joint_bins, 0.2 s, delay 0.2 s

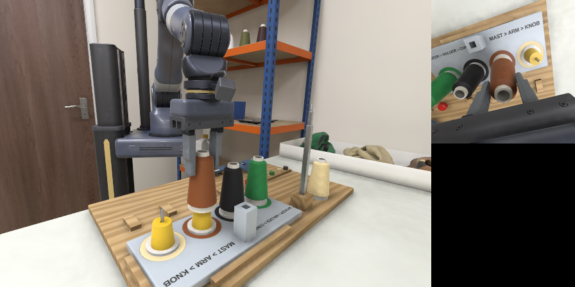R joints 78 53 59 -1 68 -21, 176 -560 163, -2 0 -100, -83 -55 1, 45. Torso joints 546. Base. Camera 150 -935 284, 13 97 -21, 99 -13 2

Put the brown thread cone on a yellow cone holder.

128 131 130 128 123 128 93 128 128 128 128
